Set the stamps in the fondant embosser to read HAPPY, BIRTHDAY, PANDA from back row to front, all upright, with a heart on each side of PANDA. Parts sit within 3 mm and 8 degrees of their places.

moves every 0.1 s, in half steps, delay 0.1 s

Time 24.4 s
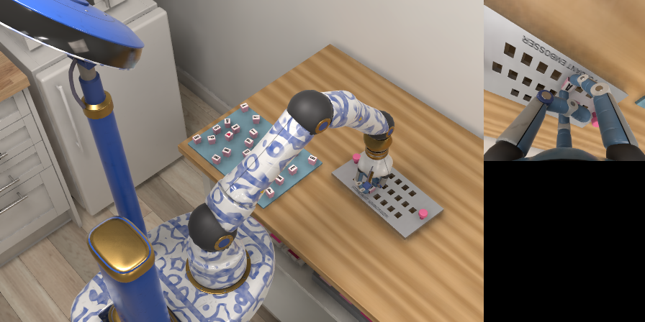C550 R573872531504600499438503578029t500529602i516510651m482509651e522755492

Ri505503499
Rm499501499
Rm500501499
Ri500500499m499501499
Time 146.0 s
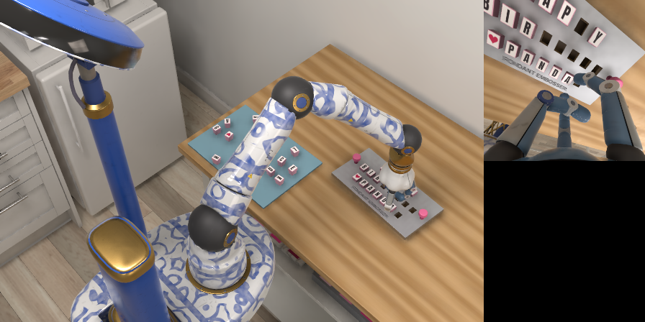C550 R583867517500600504562503421036t500529602i522512647m479512646e514760509

R435492547500470500500
R417496563499460499500
R405498571499454499500
R399500576499452499500
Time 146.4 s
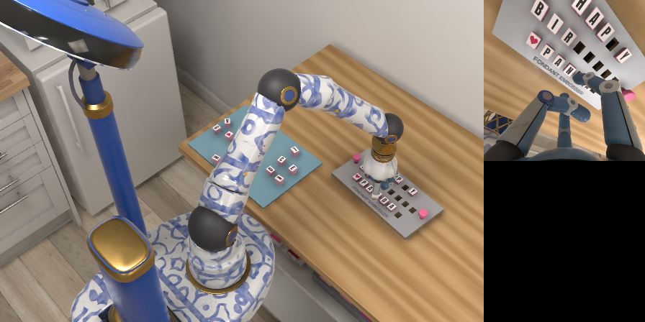C550 R570865526500600504577503436036t500529602i522512647m479512646e505755510

R399500576499452499500e439482516
R399500576497452500500e440486516
R399500576499452501500e445490514
R398500574499452501500
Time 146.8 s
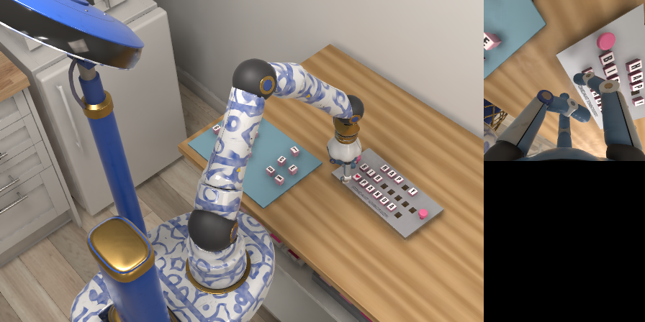C550 R549865542500600502594501467036t500529602i522512647m479512646e492750513

R400498575500452500500
R400498575500452500500
R400500575500452500500
R400500575500452500500
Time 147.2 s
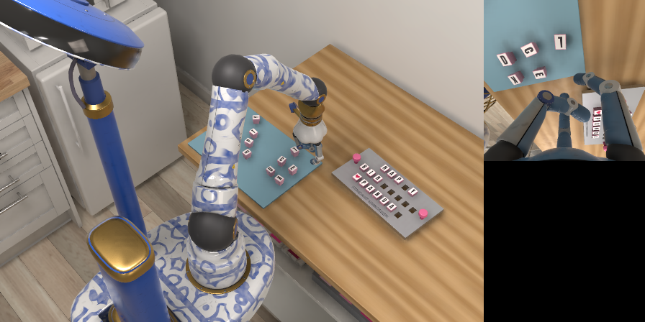C550 R527865559500600502600500503036t500529602i522512647m479512646e481749515

R400500575500452500500
R400500575500452500500
R400502575500452500500
R411508568500458500500
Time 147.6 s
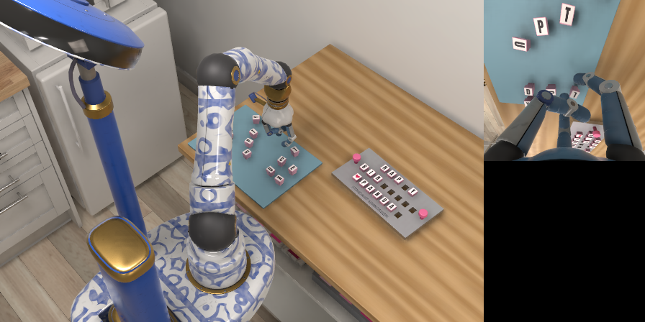C550 R505865575500600501593500538036t500529602i522512647m479512646e472751519

R426512555500464500500
R452512537500476500500
R475510520500488500500
R491504508501496501500
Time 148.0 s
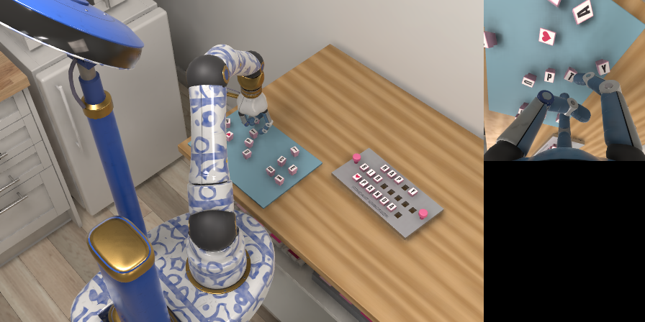C550 R489867587500600500579500561036t500529602i522512647m479512646e467756524

hold
hold
hold
hold
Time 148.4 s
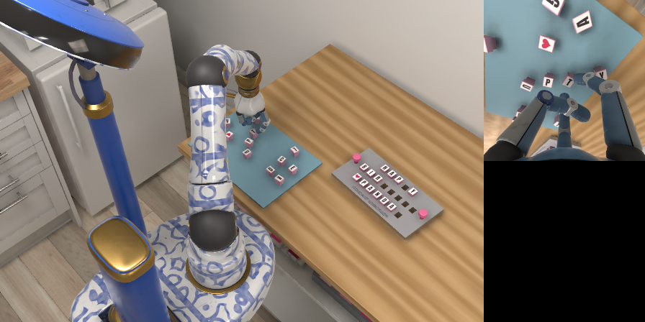C550 R488868588500600500578500562036t500529602i522512647m479512646e467757525

hold
hold
R501500499
hold
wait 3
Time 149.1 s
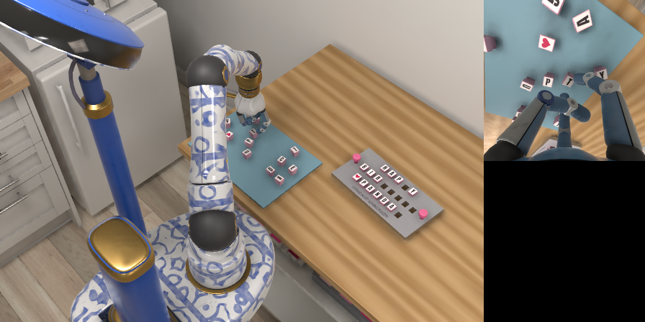C550 R488868588500600500578500562036t500529602i522512647m479512646e467757525

R500502500
R500504500
R500508500
R501510499
R501512499
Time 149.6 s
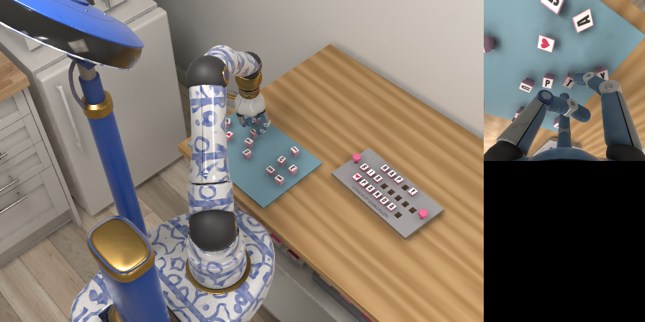C550 R488869588500600500578500562036t500529602i522512647m479512646e467757525

R500510500
R500510500
R500510500
R500508500
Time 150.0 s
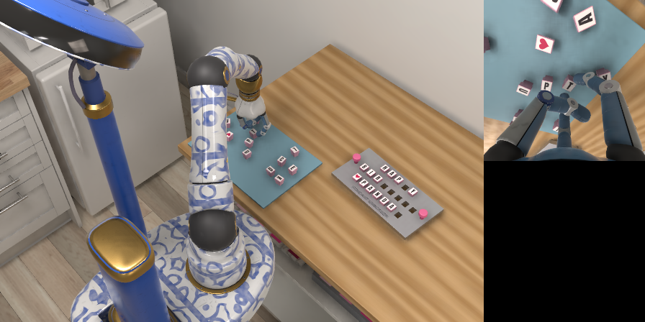C550 R488872587500600500578500562036t500529602i522512647m479512646e467758526

hold
hold
hold
Ri498499499m503498500
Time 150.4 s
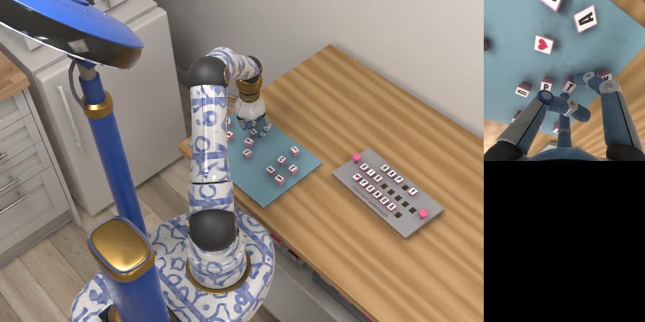C550 R488872588500600500578500562036t500529602i522512647m479512646e467759527

Ri495498501m505497501
hold
Ri495497501m505497501
Ri495497501m505497501
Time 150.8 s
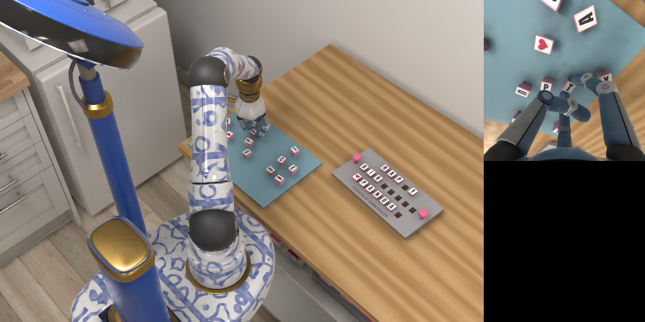C550 R488872588500600500578500562031t500529602i519511648m483510647e467759527

hold
Ri495498500m505498500
Ri494499500m506500500
Ri493500500m507501500
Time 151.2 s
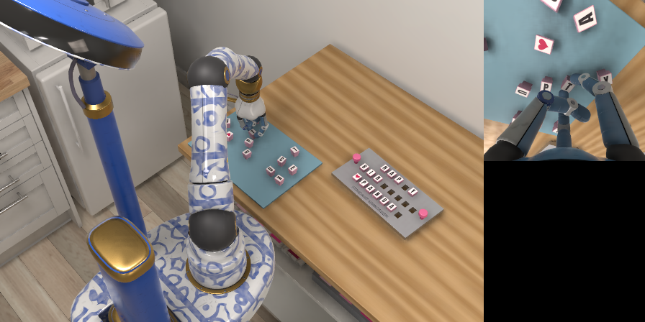C550 R488872588500600500578500562028t500529602i518509650m484508649e467759526

Rm509501499
hold
hold
R500472500e489488491
R501446499
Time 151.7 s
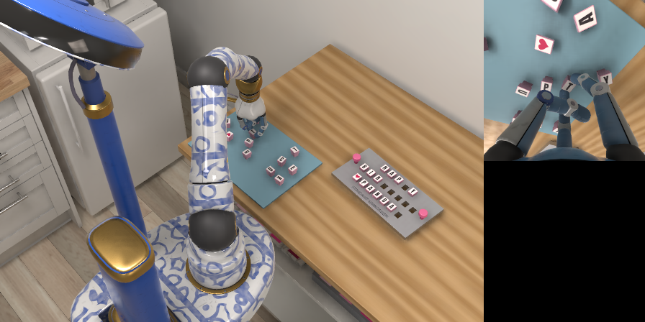C550 R488872587500600500578500562029t500529602i518510651m485509651e467759526

R506448495500504500500
R518468490500510500500
R544482477500520500500
R570488462500534500500
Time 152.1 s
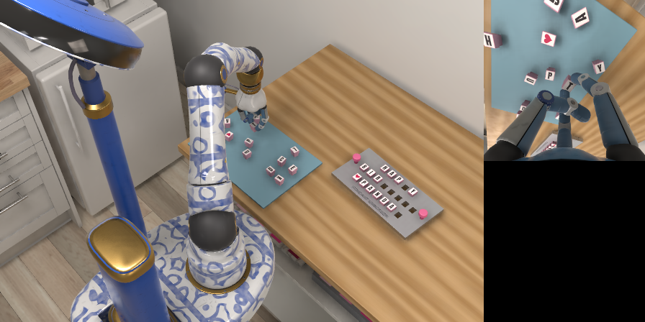C550 R490863586500600500580500559029t500529602i519510652m485509651e466754523

R591492449501544501500
R604498443501552501500
R610500440499554501500
R610500440499554501500
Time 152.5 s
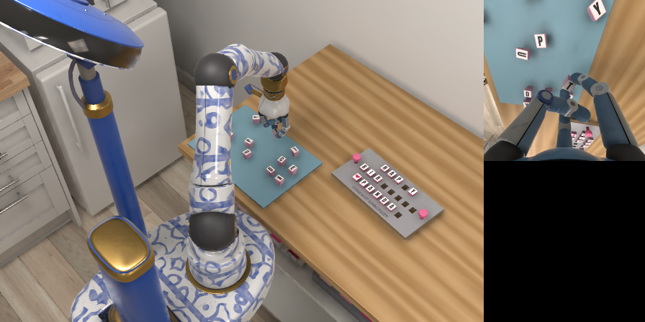C550 R508861576499600502595500532029t500529602i519510652m485509651e473751519

R611500439500554500500
R610500440501554501500
R611500439501554501500
R611498439500554500500
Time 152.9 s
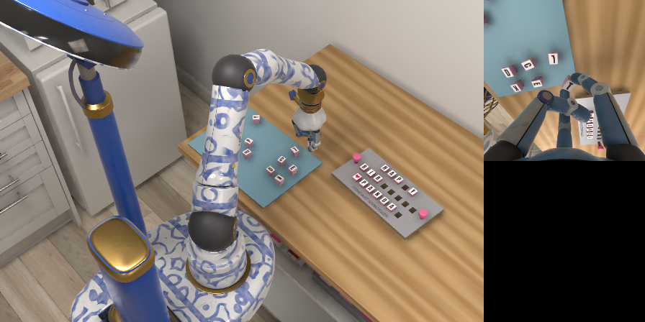C550 R532861564498600502600502492029t500529602i519510652m485509651e484751517

R610498440499554501500e549522502
R610500440500552503500e555528502
R610502440501552501500
R610506440500554500500
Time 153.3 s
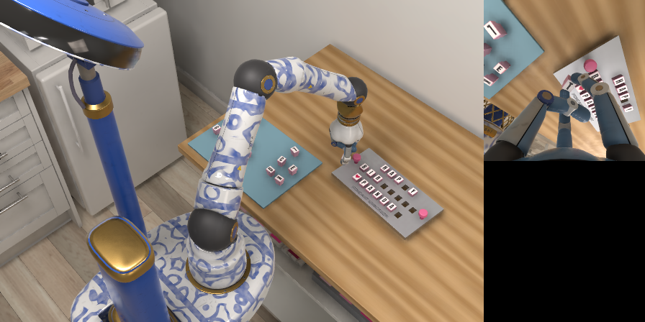C550 R556861551497600502589504454029t500529602i519510652m485509651e496756517

R597512446500548500500
R581518455500540500500
R554518471500526500500
R526516485500514500500
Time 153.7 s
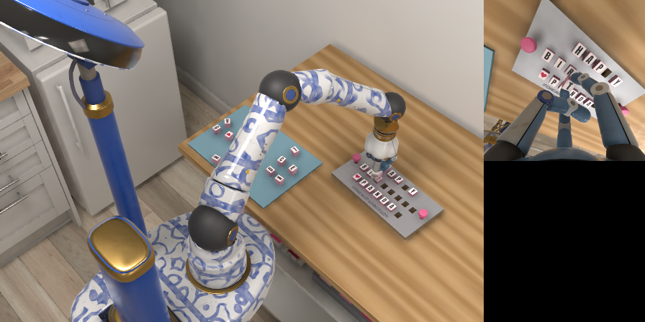C550 R577864539497600503567504425029t500529602i519510652m485509651e509764516

R509508495
R504502499
hold
hold
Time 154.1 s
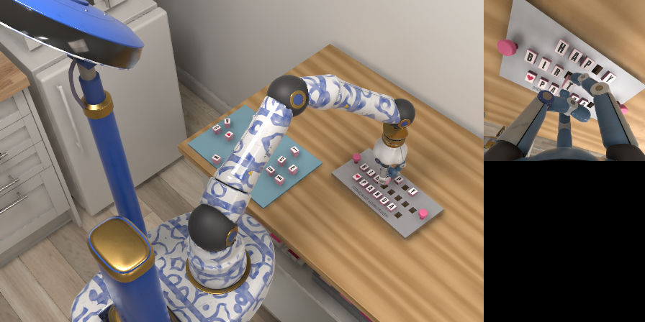C550 R581866537497600504562504421029t500529602i519510652m485509651e512766516

hold
hold
R497498500
hold
hold
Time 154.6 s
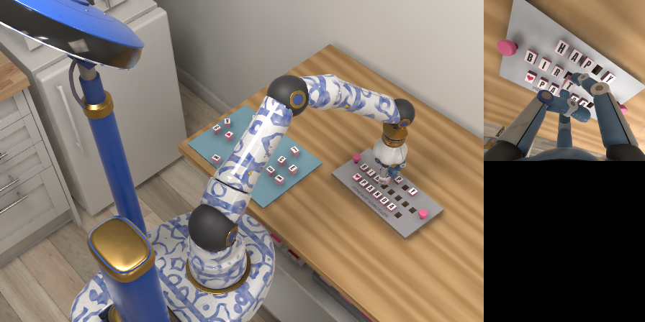C550 R581866537497600504562504422029t500529602i519510652m485509651e512766516

R500500500
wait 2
R500502500501500499500
R499506499502500496500
R499510499500502494500
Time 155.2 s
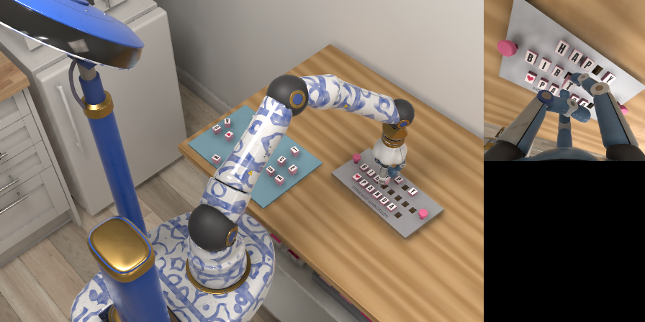C550 R581866537498600504562504422029t500529602i519510652m485509651e512766516

R500510500
R500512500
R500512500
R500508500
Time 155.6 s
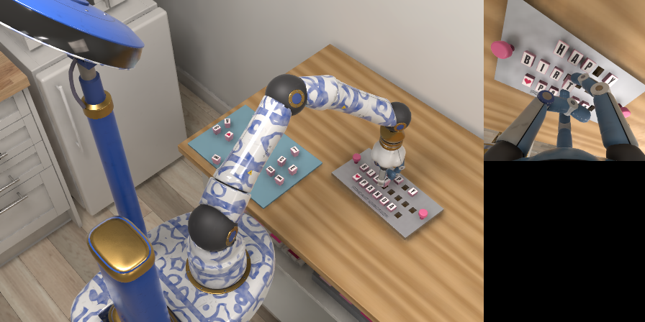C550 R581869537500600504561503421029t500529602i519510652m485509651e511766517

R500506500
R500504500
R499506499
R500508500
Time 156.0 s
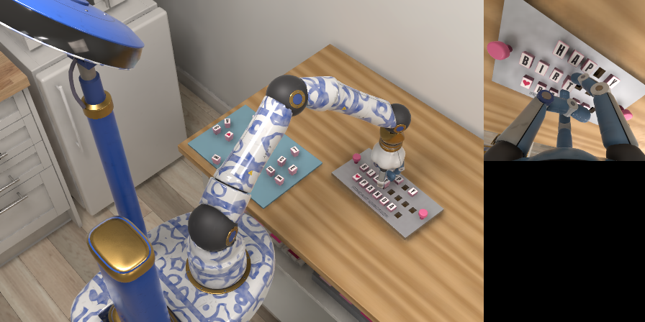C550 R581870537500600504561503421029t500529602i519510652m485509651e511767517

R500510500
R500508500
hold
hold
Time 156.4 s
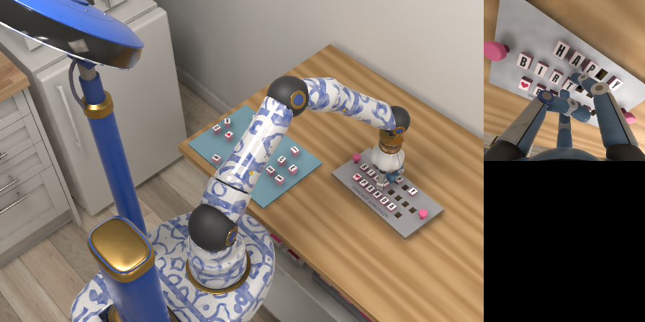C550 R580872537500600504561503421029t500529602i519510652m485509651e512768517

hold
hold
Ri504504499m497502500
Rm495503500
Ri503505499
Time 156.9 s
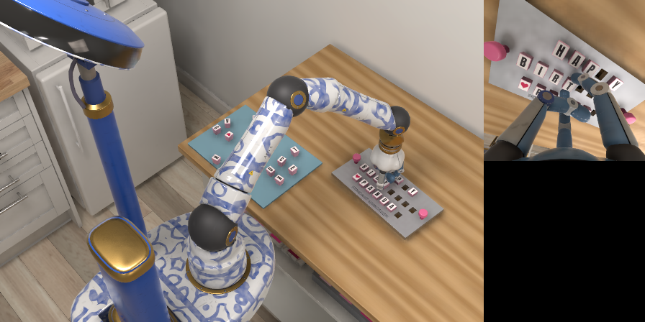C550 R580872537500600504561503421030t500529602i519510652m485510651e512768517

Ri504504499
Ri505502499m497501499
Ri503500499m496502499
Ri500499498m496502499
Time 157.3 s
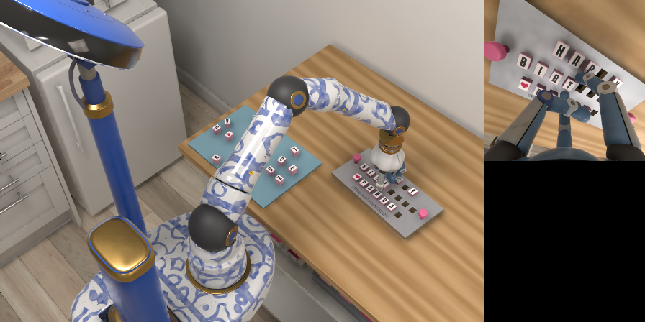C550 R580872537500600504561503421037t500529602i524515650m480512651e512768517

Ri499498498m498501499
Ri498498498m500500498
Ri497498498m501499498
Rm501499498
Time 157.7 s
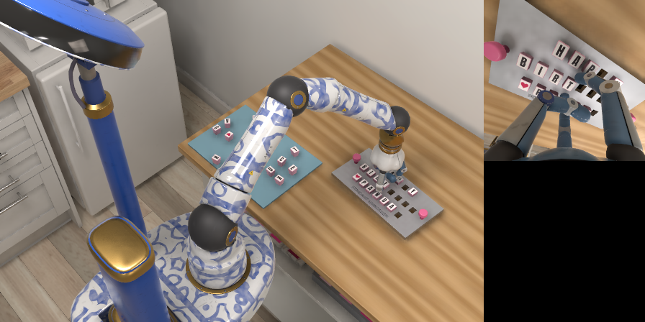C550 R580872537500600504561503421038t500529602i523513648m478513649e512768517

hold
R500498500
R500480500
R500464500
R491468502500496500500
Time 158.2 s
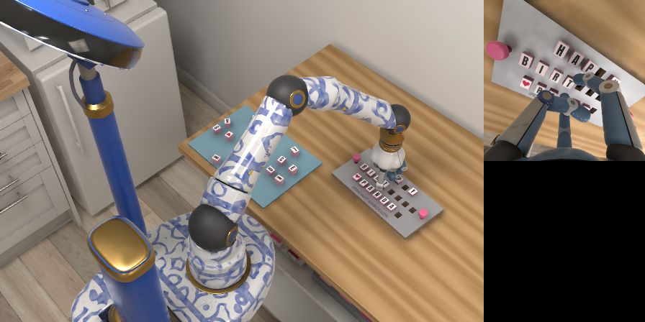C550 R581869537501600504561503421036t500529602i521512647m479513647e512767517

R480480507500488500500
R456488520499474499500
R429492531499460499500
R404494539499448499500
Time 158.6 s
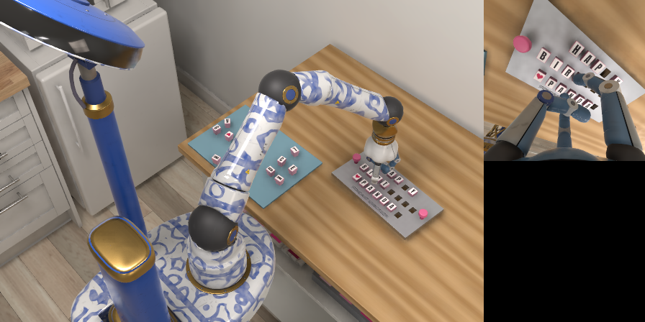C550 R574865540501600504572502430036t500529602i521512647m479513647e507762516

R392498544499442499500e435464504
R386500550497438500500
R385500551497436500500
R387500547497436500500
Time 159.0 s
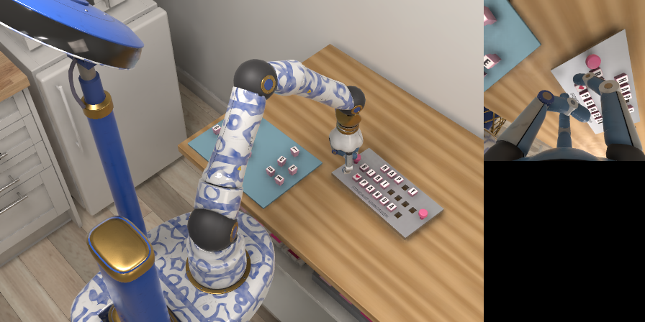C550 R550865550501600503595500468036t500529602i521512647m479512647e494754517

R387500547499436499500
R386500550499436499500
R388500548497438500500
R385498548499438501500
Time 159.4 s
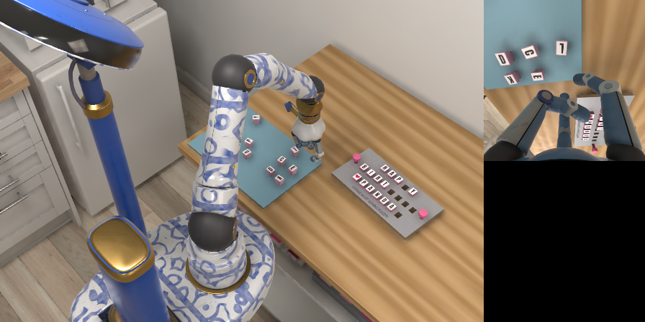C550 R526865561501600502599498515036t500529602i521512647m479512647e482749515

R385500548499438501500
R388500548499438501500
R391502549499438501500
R400508543499444501500
